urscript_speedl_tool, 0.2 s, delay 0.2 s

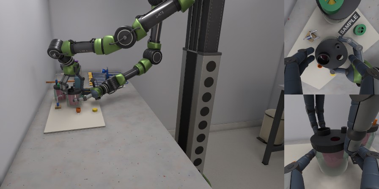R -358 406 1073, -93 18 -32, -33 0 94, 77, tips 0 -46 145, 12 48 146, -12 48 146. L -364 361 1070, 1 100 0, 62 -1 78, 88, tips 0 53 145, 12 -52 147, -12 -52 147. Base. Camera 1312, 1 33 94, 100 -3 0

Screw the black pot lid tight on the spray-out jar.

speedl(in_tool([-0.005, 0.000, 0.001, 0.00, 0.00, 0.00]), a=5) # right
rq_move(129) # right
set_thumb([0.000, 0.000, 0.000]) # right
set_index([0.000, 0.000, 0.000]) # right
set_middle([0.000, 0.000, 0.000]) # right
speedl(in_tool([-0.002, 0.001, -0.002, 0.00, 0.00, -1.16]), a=5) # left
rq_move(77) # left
set_thumb([0.000, 0.000, 0.000]) # left
set_index([0.000, 0.000, 0.000]) # left
set_middle([0.000, 0.000, 0.000]) # left
set_base([0.000, 0.000, 0.00])
